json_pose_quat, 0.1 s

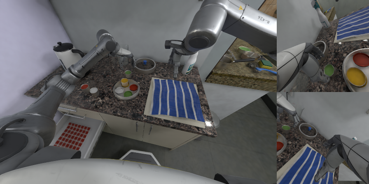R 551 -112 1086, 0 0 -100, 100 0 0, 104, tips 9 -10 133, 25 112 135, 7 113 135, -11 113 131. L 687 159 973, 0 0 -100, -57 82 0, 70, tips 12 -8 134, 25 -94 135, 6 -94 135, -12 -95 131. Base. Camera 133 10 1379, 63 8 -77, 13 -99 0
{"right": {"position": [0.551, -0.112, 1.086], "rotation": [0.000, -0.707, -0.707, 0.001], "gripper": 0.104, "thumb": [0.009, -0.010, 0.133], "index": [0.025, 0.112, 0.135], "middle": [0.007, 0.113, 0.135], "ring": [-0.011, 0.113, 0.131]}, "left": {"position": [0.687, 0.159, 0.973], "rotation": [0.001, 0.301, -0.954, 0.000], "gripper": 0.070, "thumb": [0.012, -0.008, 0.134], "index": [0.025, -0.094, 0.135], "middle": [0.006, -0.094, 0.135], "ring": [-0.012, -0.095, 0.131]}, "base": [0.000, 0.000, 0.000]}

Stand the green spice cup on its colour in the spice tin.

{"left": {"position": [0.687, 0.160, 0.969], "rotation": [-0.003, 0.301, -0.954, 0.001], "gripper": 0.071}}
